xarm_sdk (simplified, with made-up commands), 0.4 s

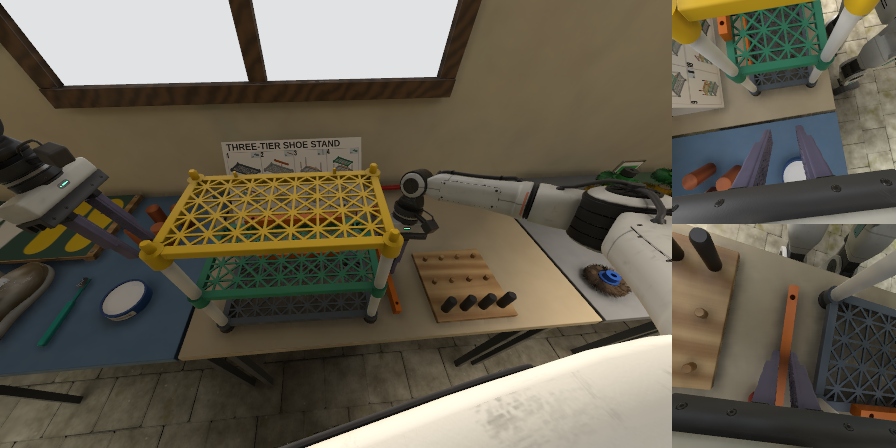R 443 -251 29, -23 22 -95, 14 97 19, 15. L 529 303 219, -5 -26 -96, -98 20 0, 38. Base. Head -15 47. Camera 147 -20 586, 66 -18 -73, -26 -97 0
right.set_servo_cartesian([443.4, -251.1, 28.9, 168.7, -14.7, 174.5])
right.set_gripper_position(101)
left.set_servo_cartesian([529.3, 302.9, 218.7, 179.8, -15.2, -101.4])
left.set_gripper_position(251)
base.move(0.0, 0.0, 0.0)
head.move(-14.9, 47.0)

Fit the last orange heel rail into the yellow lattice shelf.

right.set_servo_cartesian([442.1, -257.4, 64.1, 168.7, -14.8, 174.6])
right.set_gripper_position(0)
